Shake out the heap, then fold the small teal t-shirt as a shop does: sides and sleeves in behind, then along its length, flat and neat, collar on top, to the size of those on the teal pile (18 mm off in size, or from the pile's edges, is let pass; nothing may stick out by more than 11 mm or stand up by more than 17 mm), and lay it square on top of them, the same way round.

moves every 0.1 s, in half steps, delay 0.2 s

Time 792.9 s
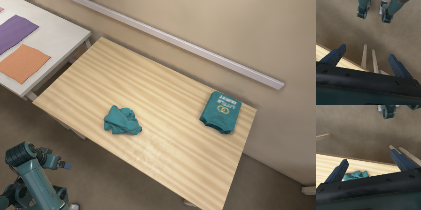C562 R405696280500600501400500510110e441670220 L323684286500600500400500510110e250633301

hold
B502499499
B506495495
B513490489
B519484484
B525479479
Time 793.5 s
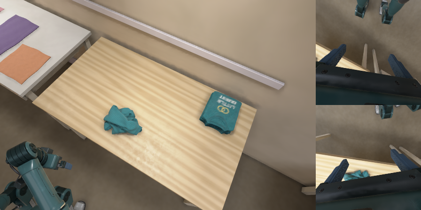C562 R408696280500600501401500511110e443670220 L326684288500600501401500511110e253633304

B530475475
B535471470
B539467467
B542465465
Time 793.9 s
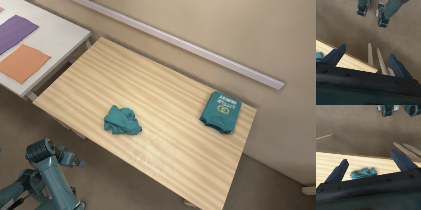C562 R424696284500600501402500519110e455670221 L343684297500600500402500518110e272633319

B544463463
B546462461
B546461461
B546461461
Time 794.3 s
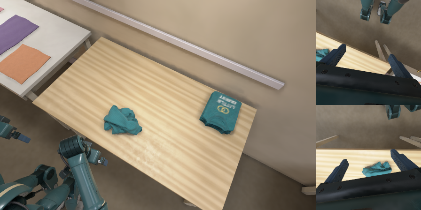C562 R449696287500600501404500529110e472670222 L370684309500600500404500529110e301633339

B544462462
B542464464
B539467467
B536470469
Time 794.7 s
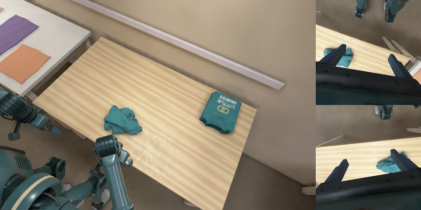C562 R475696287500600501408500540110e490670220 L399684318500600500408500540110e333633355

B532474473
B527478478
B521483483
B515488487
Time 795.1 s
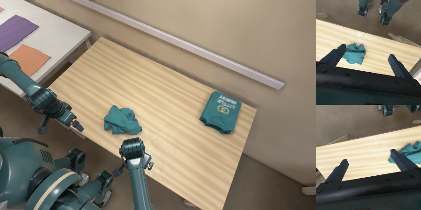C562 R493696286500600501412500547110e503670217 L420684323500600500412500547110e358633365

B508493492
hold
hold
hold
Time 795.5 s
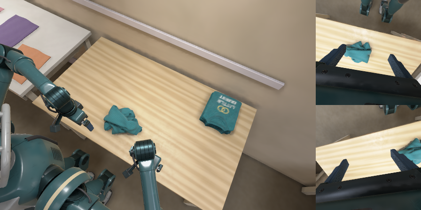C562 R499696285500600501413500550110e507670216 L427684324500600500413500549110e366633367

hold
hold
hold
hold
R536496525503502497500
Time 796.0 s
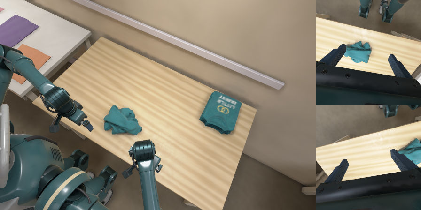C562 R498696285500600501413500549110e507670216 L426684324500600500413500549110e365633367

R572490549508504494500
R587488560508506494500
R587486560509506493500
R586486562509504493500
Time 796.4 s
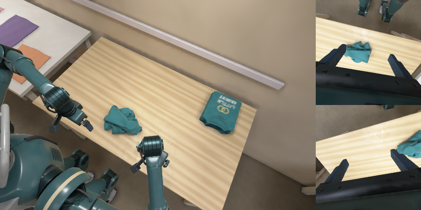C562 R511694293503600505414500552110e511676225 L427684324500600500413500549110e365633367

R588488563509504493500e514500551
R589486561511506493500e511486546
R587486560512506491500e509478546
R587486560510506491500e508480549
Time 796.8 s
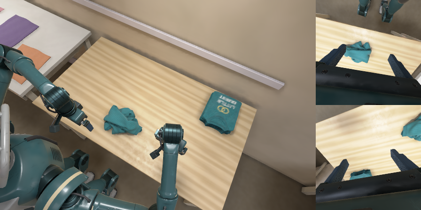C562 R529692306507599512416500555110e514675237 L426684324500600500413500549110e365633367

R589486561510506491500e505478557 Le500502500
R589486561511506493500e502478560
R586486558511504493500e499478563
R565490544507504492500
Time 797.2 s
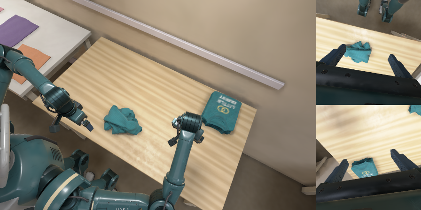C562 R548688319513598518419500558110e515670249 L426684324500600500413500549110e365633368

R543492528505504493500
R530494523506502496500
R529496521e495466509
R526494518503502497500e496444501
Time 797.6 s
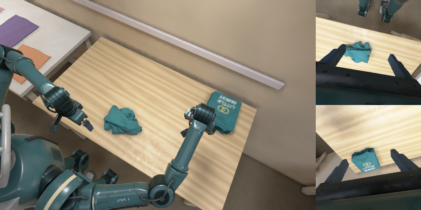C562 R558687327517596522420500560110e514668258 L426684324500600500413500549110e365633367

R518492509e493446491
R508498501e495472490
hold
hold
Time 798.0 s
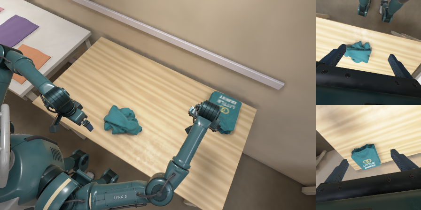C562 R562686329518596523420500560110e513658258 L426684324500600500413500549110e365633367

hold
R490502503501496498500e498488487
R489504502e500482489
R494500500500498500500
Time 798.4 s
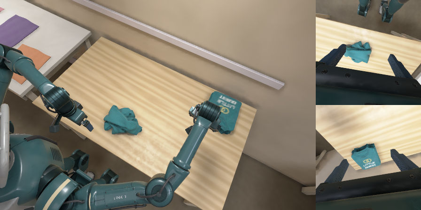C562 R561687329518596523420501560110e513657256 L426684324500600500413500549110e365633368

hold
hold
hold
R488504504503514503500
R475510506506530508500
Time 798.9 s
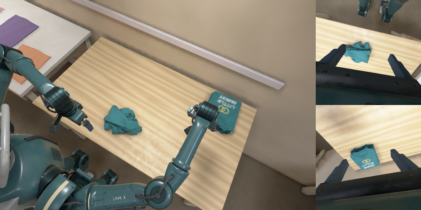C562 R561687329518596523419500559110e513656256 L426684324500600500413500549110e365633367

R468512508505536510500
R468512506505538510500
R470512506507538509500
R470512506507536509500
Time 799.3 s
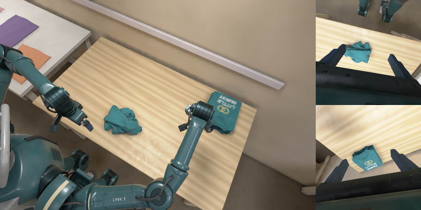C562 R555689331517596523433494574110e513657254 L426684324500600500413500549110e365633367

R468512508507536509500
R468512508505536510500
R468510508505536510500
R469510508506536508500
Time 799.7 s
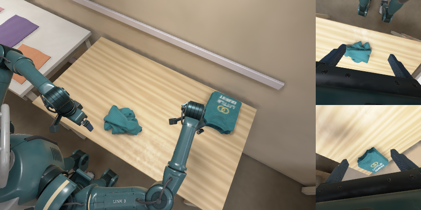C562 R549691332517596524453487587110e514658252 L426684324500600500413500549110e365633367

R470510506507538509500
R468512506507538511500
R468512506505536510500
R469512508506536508500
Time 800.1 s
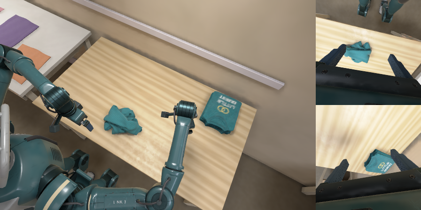C562 R542693333516596523484479596110e514659250 L426684324500600500413500549110e365633367

R469510508506536508500
R470510506507538509500
R468512506507538509500
R468512506505536510500e499494502
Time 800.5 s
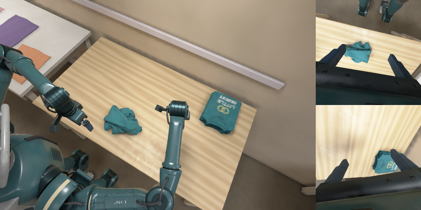C562 R536696335516596523508476597110e514660250 L426684324500600500413500549110e365633367

R469512508505536510500
R469510510506536508500
R468512508506536508500
R468510506507538509500
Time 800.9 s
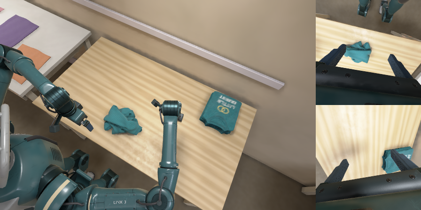C562 R528699336515596523539473588110e514659251 L426684324500600500413500549110e365633367

R470510506507538511500
R470512506505536510500
R468512508506536508500
R468512508506536508500
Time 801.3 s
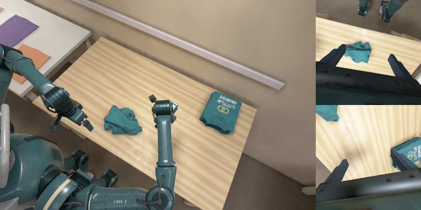C562 R521701338514596523563473572110e514660252 L426684324500600500413500549110e365633367

R469510508506536508500
R469512508506536508500
R468512508506538508500
R468512508505538510500
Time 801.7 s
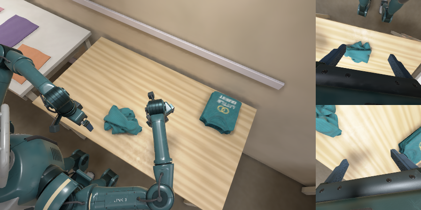C562 R514703339515596523582475552110e514661253 L426684324500600500413500549110e365633367

R470510506507538511500
R468512506507536509500
R468512506506536508500e499494510
R468512508505536510500
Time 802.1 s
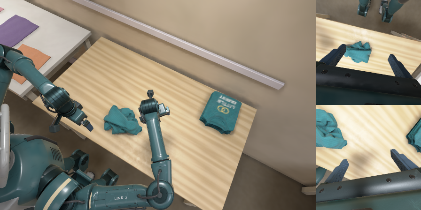C562 R508706341514596523595480526110e514661255 L426684324500600500413500549110e365633367

R469510508505538510500
R469512508506538508500
R468512508506536508500
R468510508506536508500
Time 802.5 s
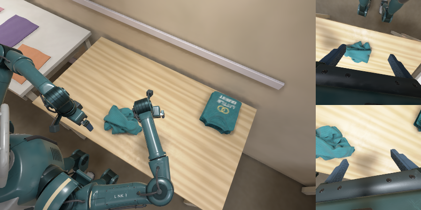C562 R501708342513596523599487498110e514661258 L426684324500600500413500549110e365633368

R468510508506538508500
R470512506505538510500
R470512506505536510500
R470510506506534508500
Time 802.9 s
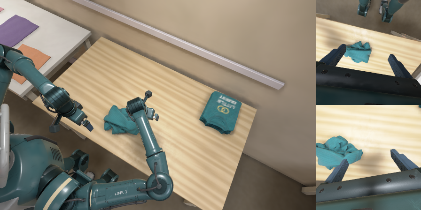C562 R494711344513596523595494471110e513661262 L426684324500600500413500549110e365633368

R481506506502522505500
hold
R500500500500500500500
hold
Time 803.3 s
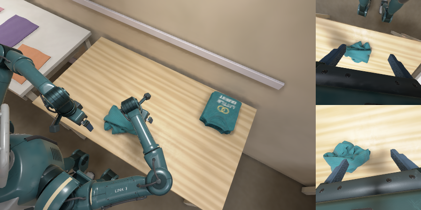C562 R489712345512597522588500452110e513661264 L426684324500600500413500549110e365633368

R500500500500498500500 L496500505500498500500
R501506498503488499500 L482504528506488496500
R503514499505476498500 L467508552512476491500
R503516499505470498500 L458508564513472488500
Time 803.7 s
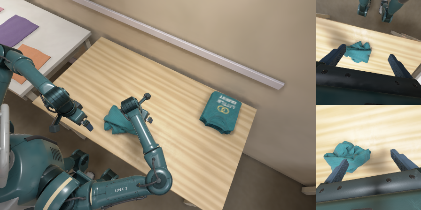C562 R489712345512597523589500454110e513662264 L426684325501600501412500548110e363633369

R503516497504470499500e504506478 L456506565513472488500
R503516497504470499500e503506480 L456508565512472485500
R503518497504470499500e503510480 L458508566510470482500
R503518499504472499500e502510482 L458508566509472482500
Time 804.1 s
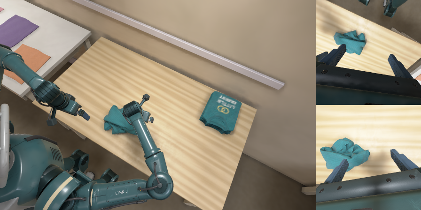C562 R490716344508595529596500473110e514664259 L417686338508599511405505529110e347633373

R501520498504472499500 L458508566507472481500
R501518496504470499500 L458506564503472480500
R501518496504470499500 L459506562502472477500e407528499
R503516497504472501500 L460506564502474477500e406532495
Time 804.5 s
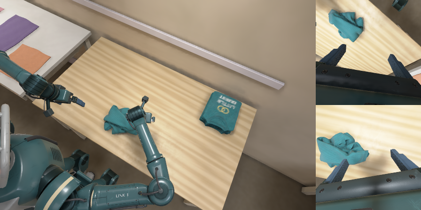C562 R490720344502594533600500495110e514666255 L408688352519596519402518509110e327638375

R503518497504472501500 L458506564500474477500e407540488
R501518498504470501500 L458508564498474476500
R501518496504470501500 L459506562496476475500
R501516496506472502500 L459506562492476474500
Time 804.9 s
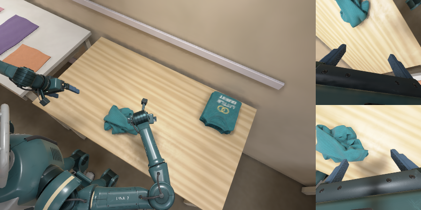C562 R490724343494593536599500517110e515669252 L399689366532592524407535490110e307646373

R501516496506472502500 L459506562490476473500
R501518496504470501500 L459506562488476473500
R501518496504470501500 L462504559488478473500
R499518496503472503500 L471502539488480474500
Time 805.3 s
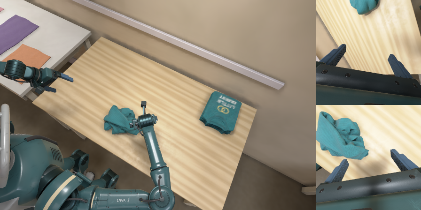C562 R491727342485592537593500538110e515671249 L390690379545586526419551472110e289658366

R499518496505472504500 L481502517487482476500
R500518494505470504500 L487502506487484476500
R500516494503470503500 L488502504486486478500
R500516494503470503500 L486500504485486478500
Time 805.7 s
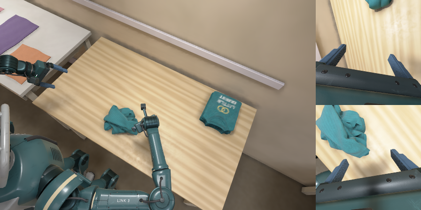C562 R491731341476590536583500556110e515673248 L384691386557578525435562456110e280665358

R499516496503470503500 L486500504483486477500
R500518494503472503500 L486500504483486477500
R500518494503472503500 L486502504480488478500
R500518494502470505500 L486502504478488477500
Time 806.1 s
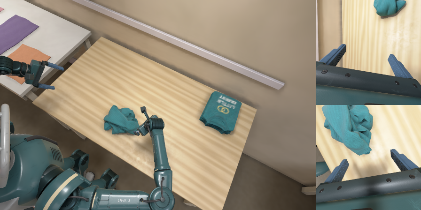C562 R491734340466589532568500573110e515675249 L381691387567570523451565442110e274669350

R501516496502472505500e500502513 L486500504478488477500
R499518497503478503500 L487500502478490479500
R496520501502484501500 L486500504478492479500
R491524501 L486500504476492479500
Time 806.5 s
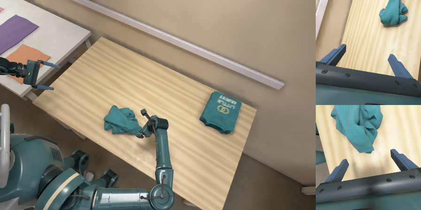C562 R491738339458587526552500586110e515677252 L378692388576562519468562428110e270672344

R488524504 L486502504473492480500
R487524506 L486502504473494480500
R487526506 L486500504473494480500
R489526507 L484500503471494481500e495514483
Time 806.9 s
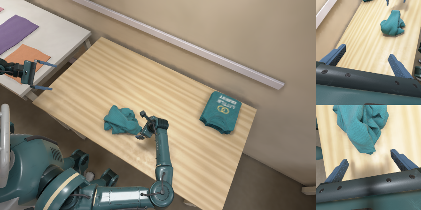C562 R489743340456587524547499588110e514679254 L375692388584552513481551416110e267674339

R487524506 L485500501470496483500
R487524506 L484498503470498483500
R488526504 L485500501470498483500
R489526507 L484500503468498482500
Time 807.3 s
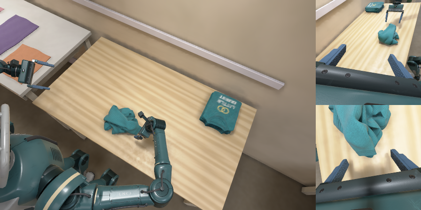C562 R486748341456587524547499588110e514681256 L372692389590542506491534406110e266676336

R487524506 L484500503467500484500
R487524506 L484502503467500486500
R489524507 L487500502469500487500
L491500501480502491500
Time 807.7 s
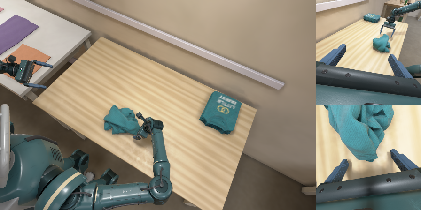C562 R483754342456587524547499588110e513683258 L368692389595531498494512401110e266677335

R497506501
R500500500
hold
R498498499500500500475
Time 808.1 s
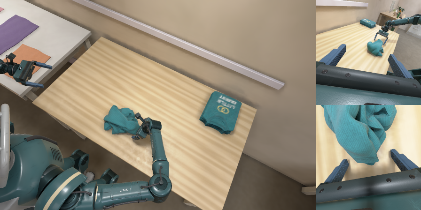C562 R482757343456587524547499588110e513684259 L367692390597526494494500400110e266677335

R491498501499500502500
R486500504
hold
R496500501
